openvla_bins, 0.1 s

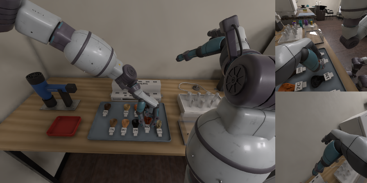R 195 -147 398, -37 -23 90, 80 -57 18, 119, tips 21 -14 152, 30 130 154, 6 130 155. L 46 154 584, -5 99 15, -100 -6 3, 6, tips 21 -39 153, 23 -78 155, 9 -54 81. Camera 540, 0 -77 -63

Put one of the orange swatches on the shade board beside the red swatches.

128 128 128 128 128 128 255 128 128 128 128 128 128 128 128 128 127 113 127 145 129 127 0 128 127 128 128 129 128 128 128 128
